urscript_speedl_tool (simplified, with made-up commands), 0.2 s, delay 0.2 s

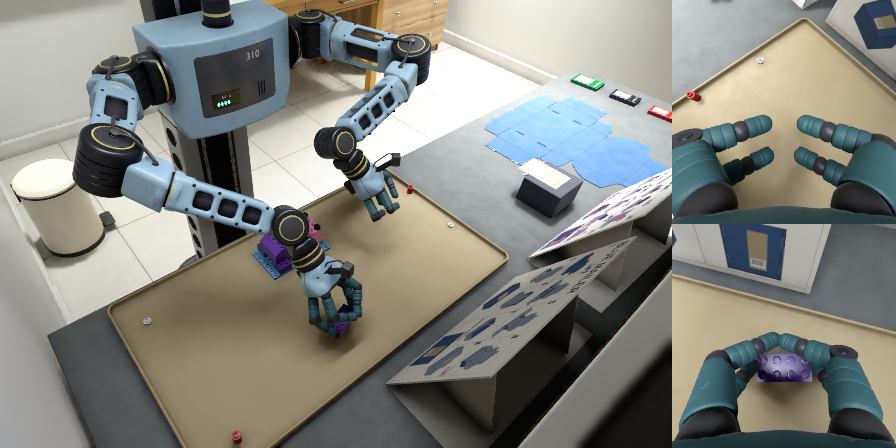R 55 737 500, 53 78 -34, -55 1 -84, 0, tips 19 -11 125, 19 2 121, -19 37 131, -19 -37 131. L 161 696 774, 63 77 -1, -1 0 -100, 20, tips 19 19 109, 19 -18 109, -19 -18 109, -19 18 109. Base. Camera 805, 3 70 72, 100 -4 0

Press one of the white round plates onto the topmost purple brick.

right: speedl(in_tool([-0.072, -0.191, -0.168, 0.78, 0.00, -0.99]), a=5)
right: rq_move(157)
right: set_thumb([0.000, 0.000, 0.000])
right: set_index([0.000, 0.000, 0.000])
right: set_middle([0.000, -0.016, 0.000])
right: set_ring([0.000, 0.016, 0.000])
left: speedl(in_tool([0.156, -0.015, 0.232, 0.63, -0.02, -0.77]), a=5)
left: rq_move(207)
left: set_thumb([0.000, 0.000, 0.000])
left: set_index([0.000, 0.000, 0.000])
left: set_middle([0.000, 0.000, 0.000])
left: set_ring([0.000, 0.000, 0.000])
set_base([0.000, 0.000, 0.00])
